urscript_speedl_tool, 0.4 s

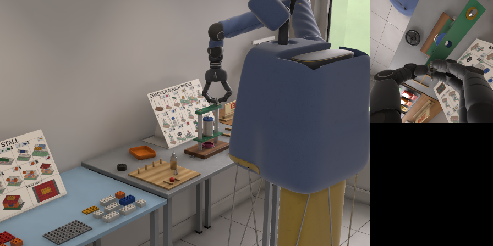R 162 833 2810, 4 100 -1, -98 5 18, 9, tips 0 -18 158, 15 11 160, -15 16 161. Base. Camera 1815, 0 32 95, 100 0 0

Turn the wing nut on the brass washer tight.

speedl(in_tool([0.000, 0.010, -0.024, -0.05, -0.01, 0.00]), a=5)
rq_move(163)
set_thumb([0.000, -0.051, 0.019])
set_index([0.000, 0.074, 0.029])
set_middle([0.000, 0.063, 0.026])
set_base([0.000, 0.000, 0.000])
